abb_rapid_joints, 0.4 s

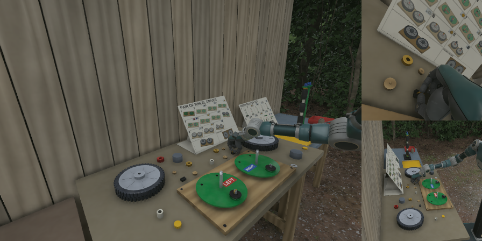R joints 24 37 -28 76 21 -47 33, 629 -314 8, 9 -2 -100, 98 -18 9, 0, tips 17 36 106, 19 52 108, 7 44 74, -10 40 65, -21 39 59. Torso joints 781. Base. Camera 75 439 501, 77 -56 -31, -60 -80 -5
MoveAbsJ [24.4,36.7,-28.5,75.6,20.9,-47.4,32.7], vmax, fine, tool0;
g_MoveTo 0.0;
Set_thumb [17.4,36.2,106.2];
Set_index [19.0,52.0,108.2];
Set_middle [6.7,43.9,73.9];
Set_ring [-9.9,40.1,65.4];
Set_little [-21.0,38.9,58.9];
Set_torso [780.7];
Set_base [0.0,0.0,0.0];

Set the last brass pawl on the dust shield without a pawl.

MoveAbsJ [21.0,43.2,-26.0,86.1,25.5,-52.2,32.7], vmax, fine, tool0;
g_MoveTo 0.2;
Set_thumb [18.4,40.2,104.2];
Set_index [20.0,47.0,105.2];
Set_middle [6.7,44.0,68.6];
Set_ring [-9.8,40.1,60.2];
Set_little [-20.3,40.0,54.8];
Set_base [0.2,-0.1,0.0];
